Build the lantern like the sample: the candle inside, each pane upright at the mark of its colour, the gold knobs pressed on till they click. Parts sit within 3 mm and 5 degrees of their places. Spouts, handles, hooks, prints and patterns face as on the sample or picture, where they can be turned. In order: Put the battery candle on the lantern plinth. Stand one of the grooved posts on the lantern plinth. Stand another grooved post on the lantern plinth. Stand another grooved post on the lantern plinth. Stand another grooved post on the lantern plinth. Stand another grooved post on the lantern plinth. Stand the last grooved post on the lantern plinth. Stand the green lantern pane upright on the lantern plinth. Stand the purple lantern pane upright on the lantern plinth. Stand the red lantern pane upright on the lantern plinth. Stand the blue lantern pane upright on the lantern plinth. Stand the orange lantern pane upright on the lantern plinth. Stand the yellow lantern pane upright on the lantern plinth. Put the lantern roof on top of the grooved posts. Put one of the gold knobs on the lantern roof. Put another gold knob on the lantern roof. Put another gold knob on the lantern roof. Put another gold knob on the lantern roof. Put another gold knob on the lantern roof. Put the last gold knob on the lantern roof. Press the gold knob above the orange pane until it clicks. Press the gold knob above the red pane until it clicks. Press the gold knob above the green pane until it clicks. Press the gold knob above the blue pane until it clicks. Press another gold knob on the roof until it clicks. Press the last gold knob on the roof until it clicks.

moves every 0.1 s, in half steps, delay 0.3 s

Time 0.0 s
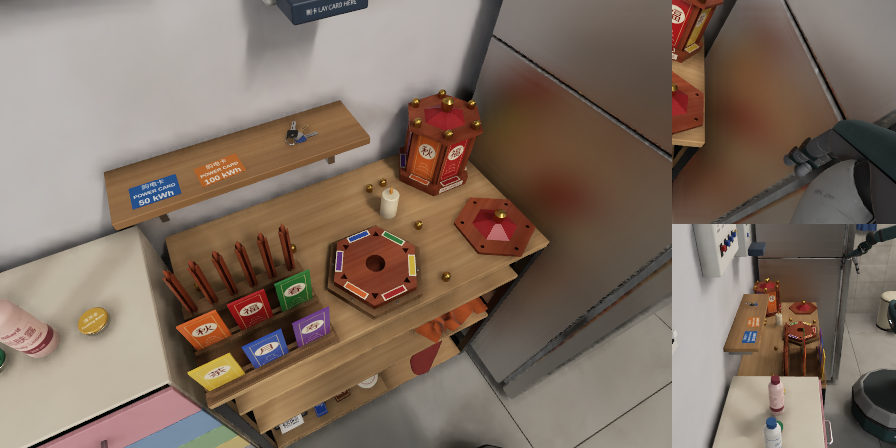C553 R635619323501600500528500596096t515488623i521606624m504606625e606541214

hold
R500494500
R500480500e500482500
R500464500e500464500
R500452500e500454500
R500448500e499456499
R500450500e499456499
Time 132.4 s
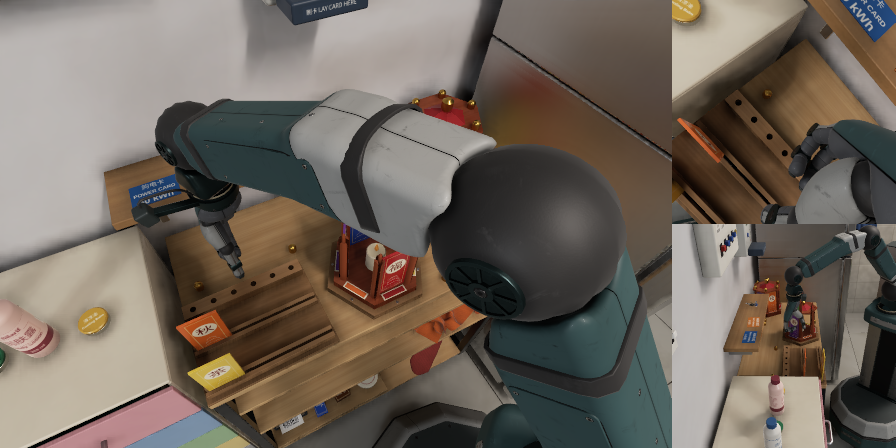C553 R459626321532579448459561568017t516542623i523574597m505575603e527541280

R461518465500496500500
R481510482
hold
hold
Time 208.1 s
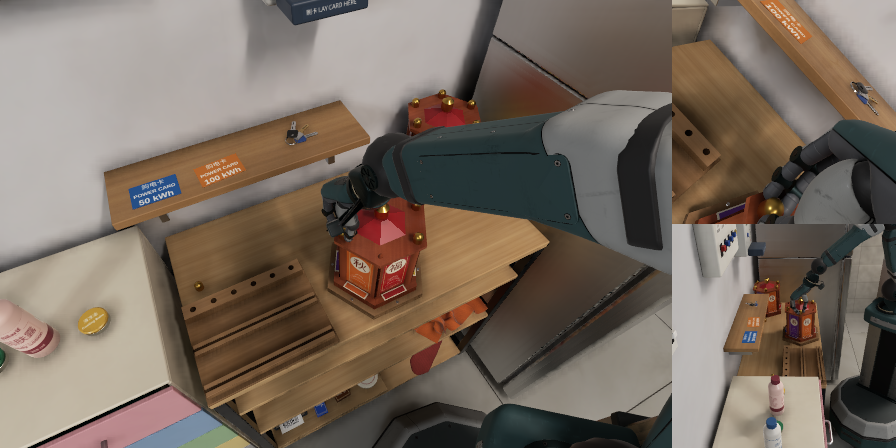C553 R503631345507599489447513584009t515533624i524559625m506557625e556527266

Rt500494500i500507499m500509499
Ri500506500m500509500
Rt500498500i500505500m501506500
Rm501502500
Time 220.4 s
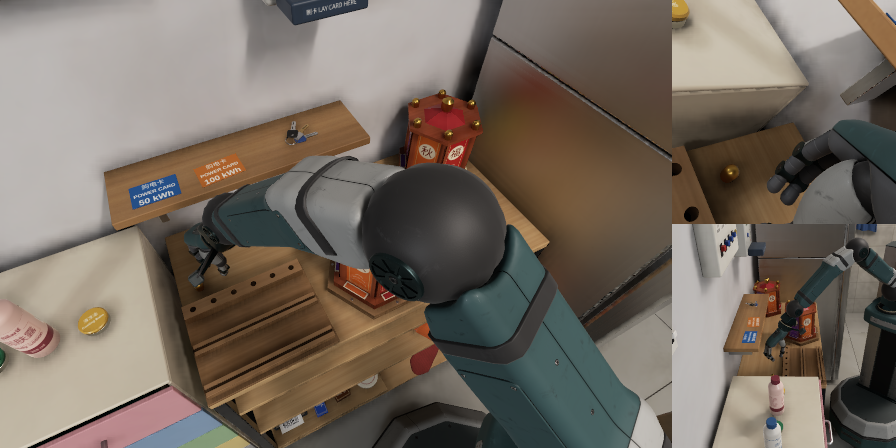C553 R437660344506600496421507561026t515526624i524567625m507568625e516554288

hold
hold
hold
R500514503
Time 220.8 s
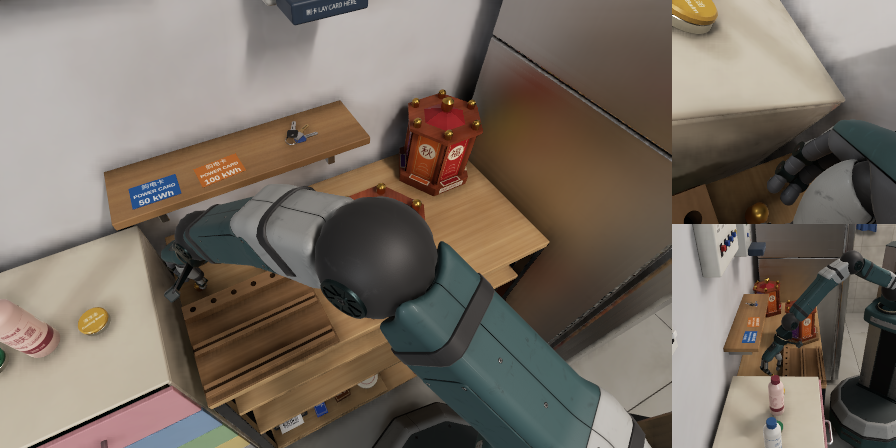C553 R426668342507600496418508557026t515526624i524567625m507568625e508563289

R500528506
R500536506
R500530503
R500518500
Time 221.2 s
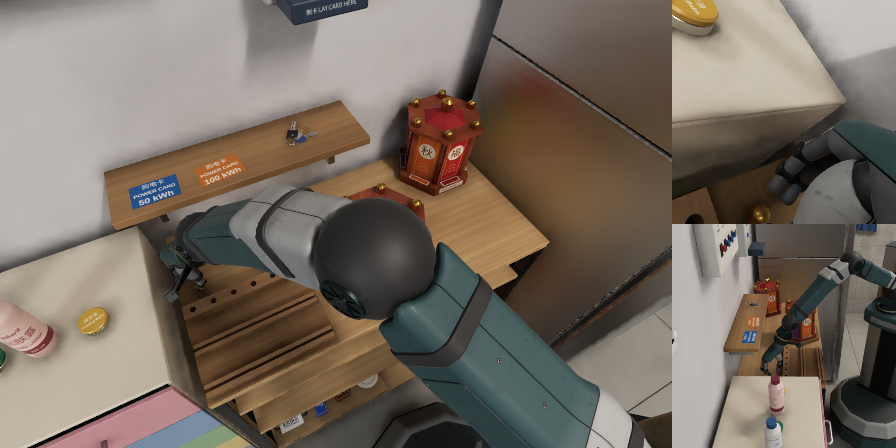C553 R426669342506600496418507557026t515526624i524567625m507568625e508564289

R500506500
hold
hold
Rt500504500i500496500m500496500
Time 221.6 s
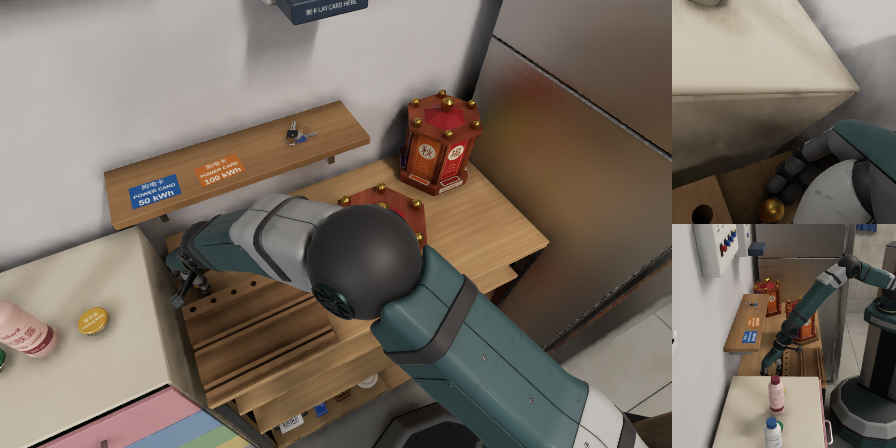C553 R426675343506600496418507557026t515526624i524567625m507568625e506568291

hold
Rt500504500i500495500m500496500
Rt500504500i500495500m500496500
Ri500495500m500496500
Rt500503500i500495500m500496500
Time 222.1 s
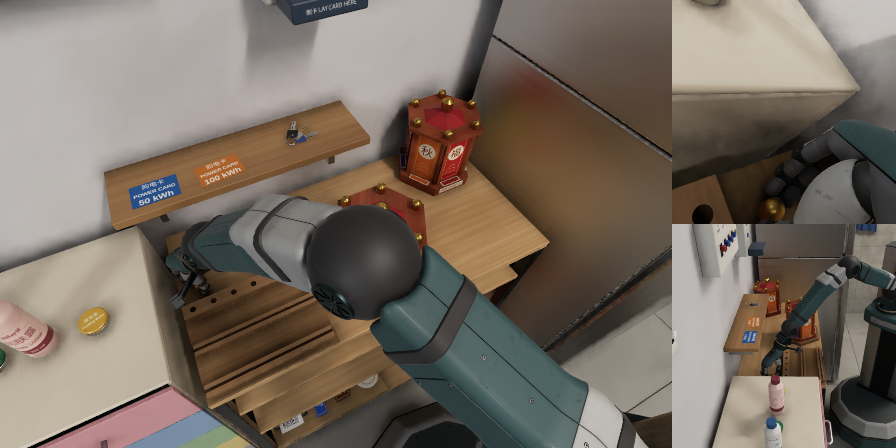C553 R426675343506600496418507557020t515529624i524564625m506564625e506568291

Rt500499500i500499500m500496500
Rm500496500
Rt500504499i499497499m500500499
Rt501511497i499494498m500498498
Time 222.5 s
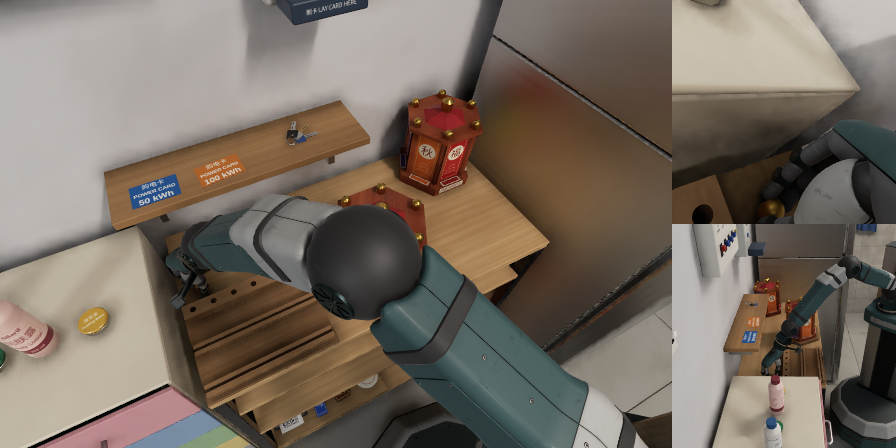C553 R426675343506600496418507557013t515531624i524559626m507560625e506568291

Ri499495499
Rt501510498i499495499m500497499
Rt501510497i499494498m499496499
Rt501511497
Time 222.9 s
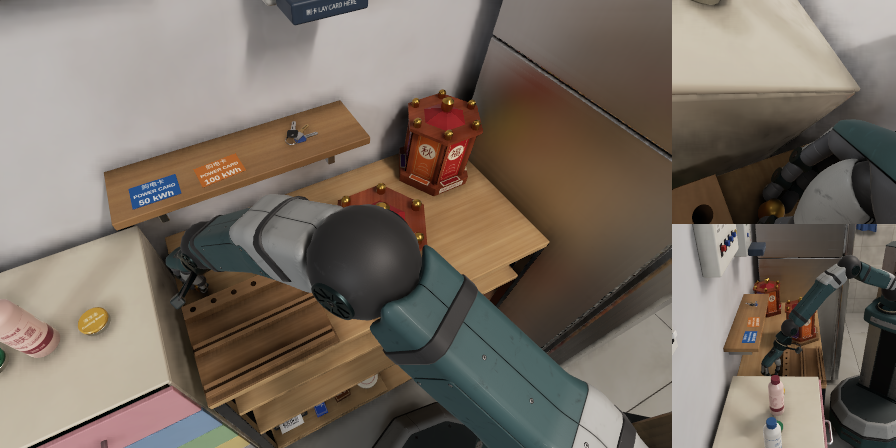C553 R426675343506600496418507557011t515532624i524558625m507559624e506568291

Ri499493498m500495498
Rm500495498
hold
R503490500t502512497
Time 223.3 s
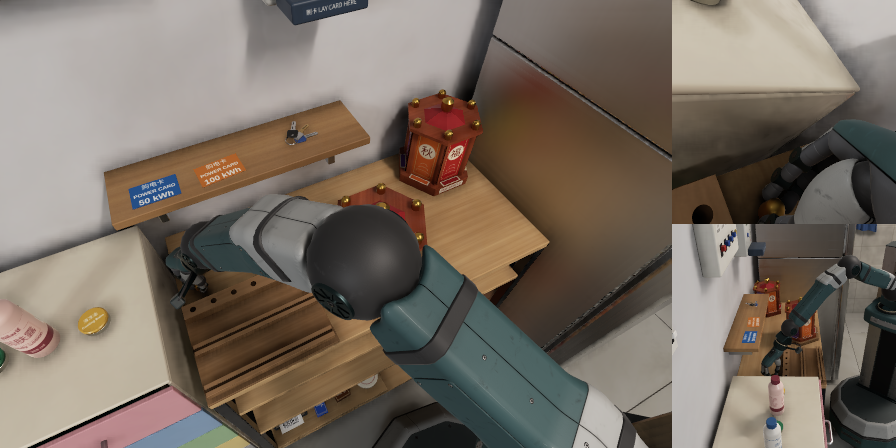C553 R426675343506600496418507557010t515533624i524558625m506559625e506568291

R506472497
R520452492500502500500i498493497
R541438486t502512496i498492497
R560428482500504500500t502513496m500494498
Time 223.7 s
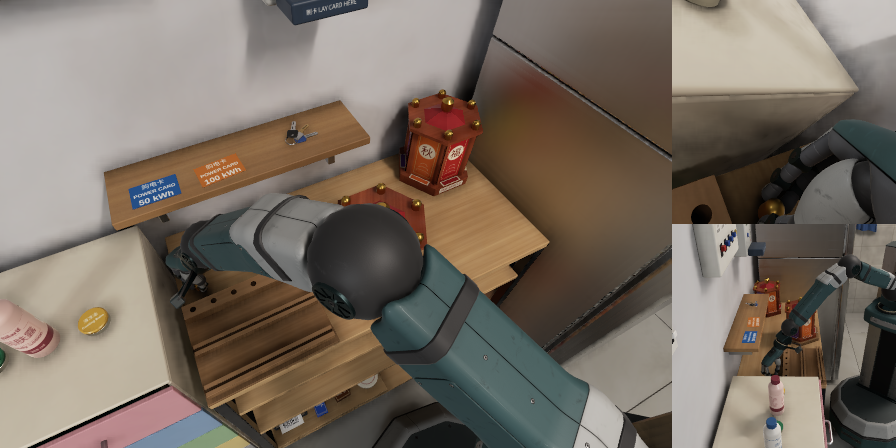C553 R426674343506600496418507557010t515533624i525558626m506559625e506567291

R573424481500506500500
R580426480500506500500t502515495i498491497m499494497
R584426481500506500500
R587428481499508499500
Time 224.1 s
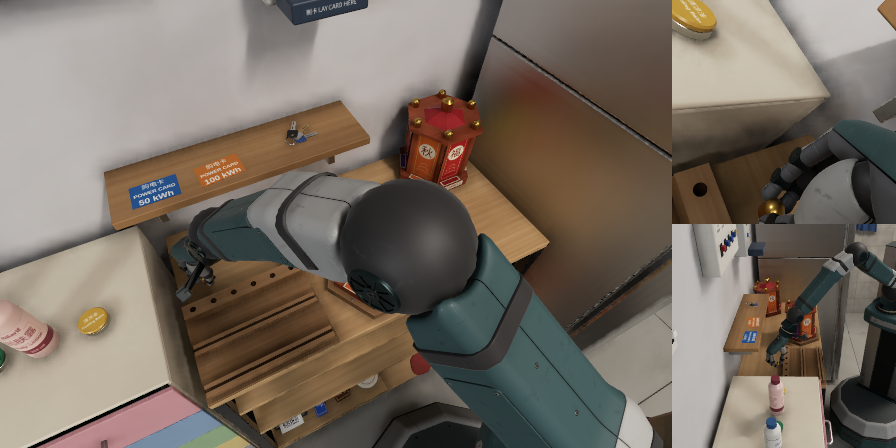C553 R435661339505600496419507559010t515533624i524558626m507559625e514555287

R590432484499508499500
R592434487499508499500
R595436490499510499500
R598442493499512499500
